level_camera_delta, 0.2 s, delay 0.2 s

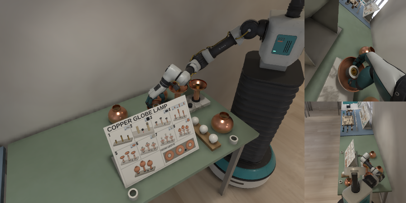R -11 743 857, 0 100 1, -95 0 -30, 47, tips 15 15 124, 23 78 126, 6 77 125, -9 40 58, -22 40 54. Base. Camera 857, -3 64 77, 100 5 0

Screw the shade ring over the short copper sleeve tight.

R500499500499416499499t500500500i500499500m500500500r499500506l500500503 B500500500
